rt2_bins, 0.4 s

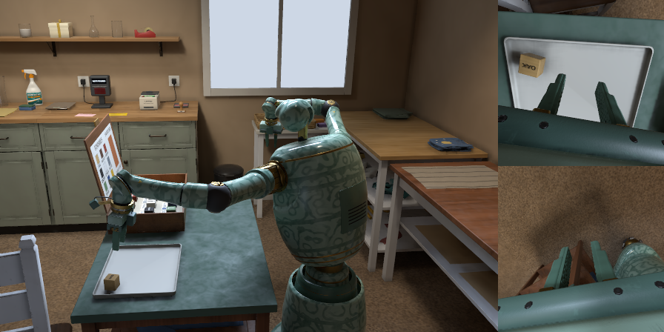R 584 -282 169, 9 -14 -99, -87 -50 -1, 30. L 304 753 111, 13 10 -99, 64 -76 0, 44. Base. Camera -907 1364 834, 67 -67 -33, -70 -71 1

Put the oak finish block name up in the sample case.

0 128 128 128 128 128 128 186 91 166 115 127 127 120 153 128 128 128
